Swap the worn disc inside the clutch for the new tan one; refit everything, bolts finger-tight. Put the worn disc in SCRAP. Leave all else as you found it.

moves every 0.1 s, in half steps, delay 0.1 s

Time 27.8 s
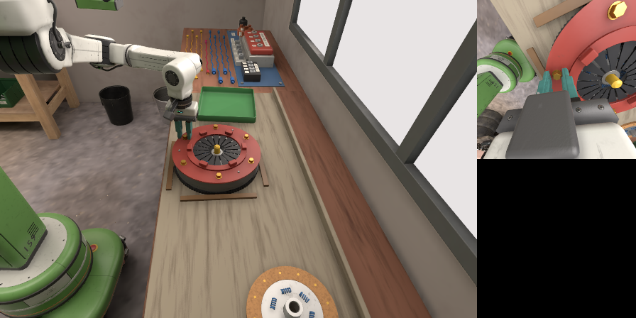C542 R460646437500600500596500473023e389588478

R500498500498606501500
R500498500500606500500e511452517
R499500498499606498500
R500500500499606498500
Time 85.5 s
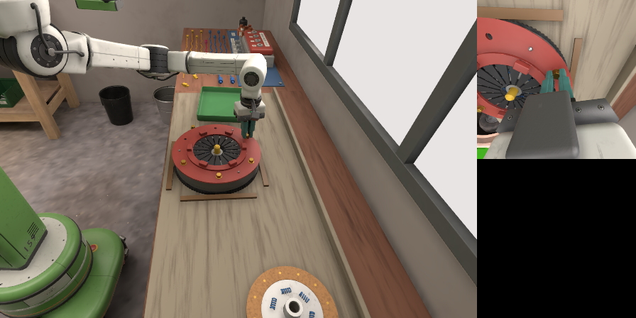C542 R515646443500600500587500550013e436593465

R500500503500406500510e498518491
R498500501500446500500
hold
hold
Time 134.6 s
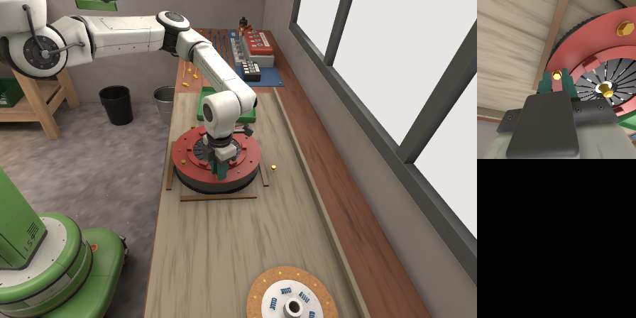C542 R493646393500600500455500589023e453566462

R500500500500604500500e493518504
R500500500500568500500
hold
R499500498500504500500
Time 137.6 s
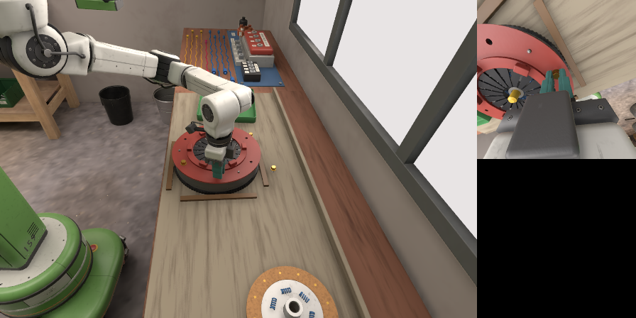C542 R493646393500600500504500400013e443596459

R499500498498390501500e494510500
R500500500500388500500e498500501
R500500500500388500500e499504498
R500500500500390500500e501496502
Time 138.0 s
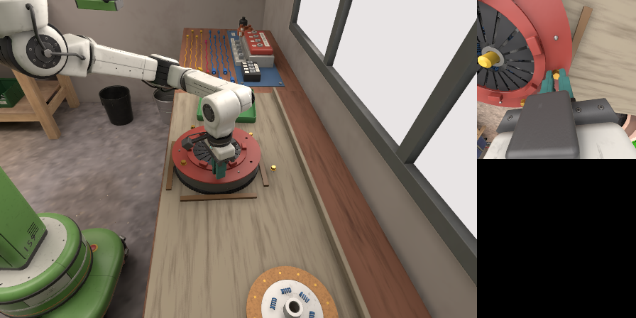C542 R493646393500600500574500433013e443596458

R500500500500390500500e499504498
R500500500500388500500e500498500
R500500500500388500500e497510497
R500500500500390500500
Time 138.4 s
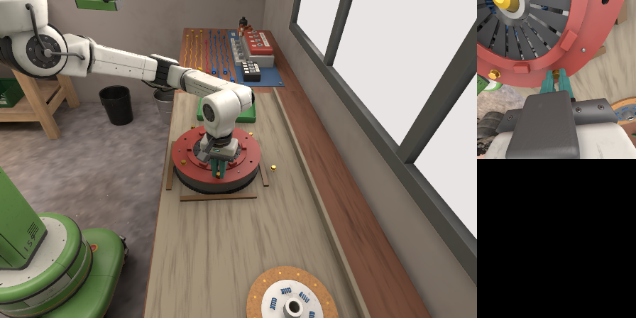C542 R493646393500600500600500496013e443597458

R500500500500412500510
R500500500500454500500
hold
hold
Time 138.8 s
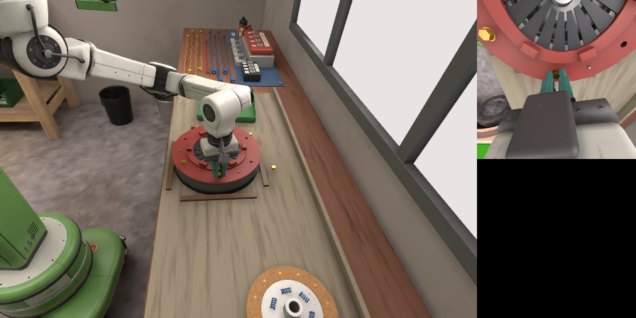C542 R493646393500600500593500536023e441602456

hold
hold
R499500498500524500500e504484507
R499498498500568500500
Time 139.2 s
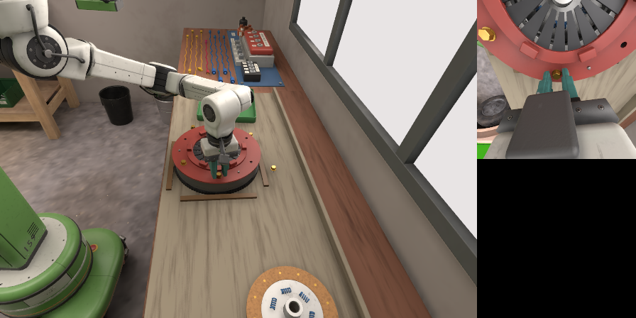C542 R493646393500600500595500530023e442601457

R500498500500600500500e514458517
R500500500500610500500
R498500501500610500500e514454517
R500500500500612500500
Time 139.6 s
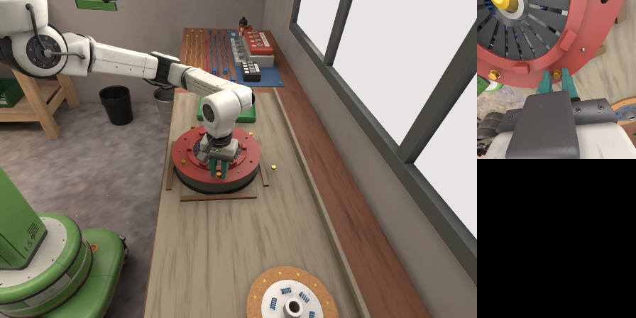C542 R493646393500600500586500448023e444592460

R500498500500612500500
R500498500500612500500e511462509
R498500501500612500500
R500500500500612500500
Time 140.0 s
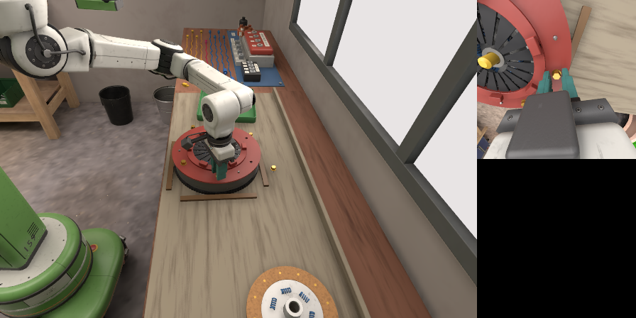C542 R493646393500600500531500405023e447584462

R500500500500612500500e512464505
R500498500500612500500
R500500500500610500500
R499500498500610500500e511468501
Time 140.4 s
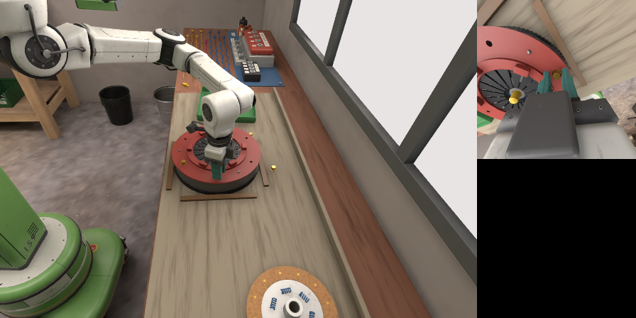C542 R493646393500600500445500417023e449578463

R500500500500612500500
R500498500500612500500
R500500500500612500500e510470499
R500500500500612500500
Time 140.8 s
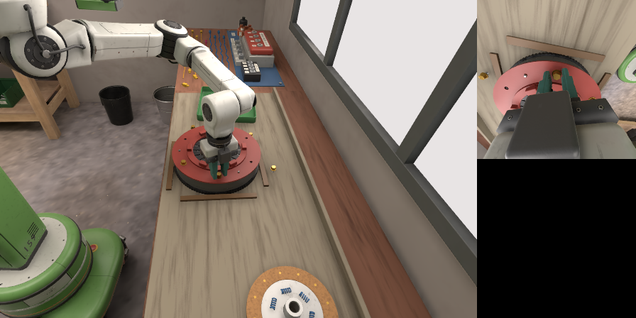C542 R493646393500600500404500472023e451571463

R500498500500612500500
R500498500500612500500
R497500500500612500500
R500500500500612500500e498502501
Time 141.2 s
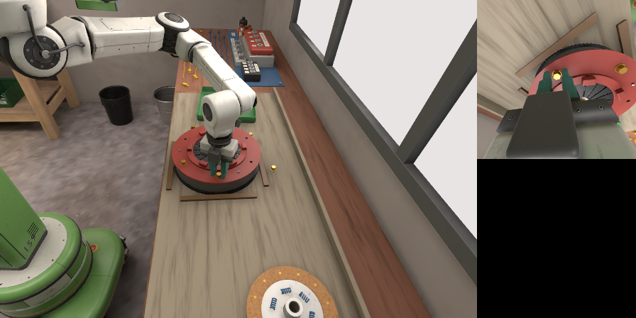C542 R492646393500600500419500559023e453567462

R500498500502612499500
R500500500500612500500
R499500498500612500500e502498499
R500500500500610500500e496512501
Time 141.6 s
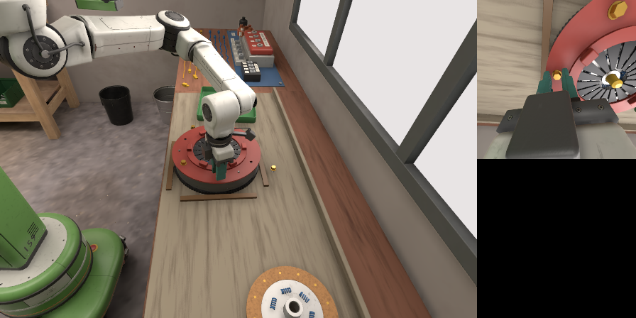C542 R493646393500600500477500597023e453567462

R500500500500588500500
R500498500500546500500
hold
hold
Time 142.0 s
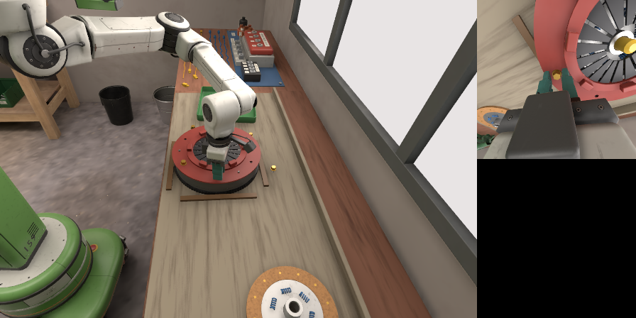C542 R493646393500600500517500599023e453568462

R500500500
R500500500500498500485
hold
R500500500500500500500
hold
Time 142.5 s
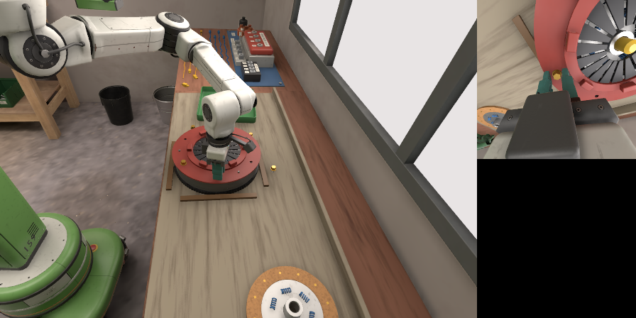C542 R493646393500600500516500599017e453568462

hold
hold
R499498498500492500500
R500498500500456500500
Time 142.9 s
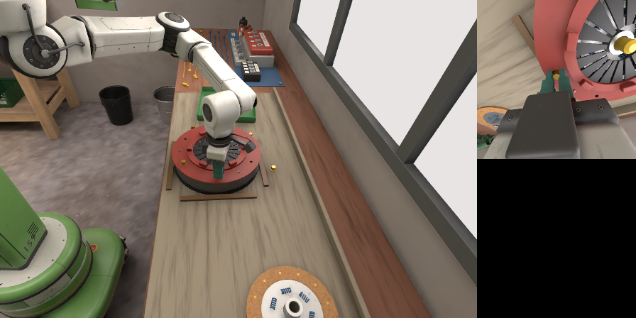C542 R493646393500600500514500599013e453568462

R500498500500414500500
R500498500500392500500
R499498498499390498500e490522503
R499498498500388500500
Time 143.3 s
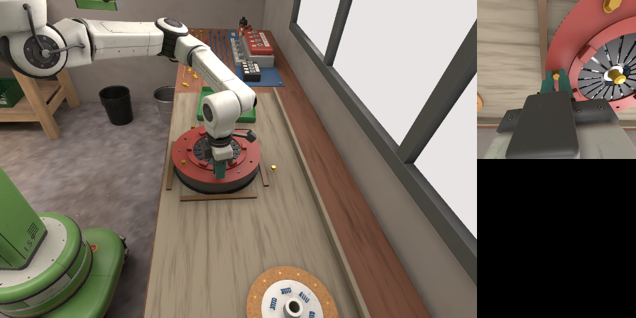C542 R493646393500600500448500585013e451573463

R499498498500388500500
R499498498500388500500
R499498498500388500500e490532498
R499498498500388500500
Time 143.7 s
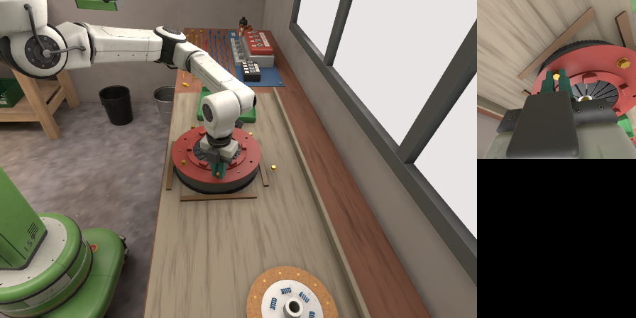C542 R493646393500600500401500512013e449579462

R499498498499388498500e487532498
R499498498499388498500
R499498498500388500500e487532498
R499498498498388501500
